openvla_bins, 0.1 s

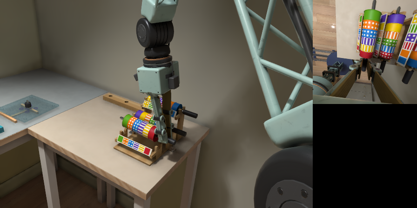R 29 103 891, 10 93 34, 55 -34 76, 16. Base. Camera 596, 7 -89 -44

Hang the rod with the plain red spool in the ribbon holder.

128 132 130 127 129 127 0 128 128 128
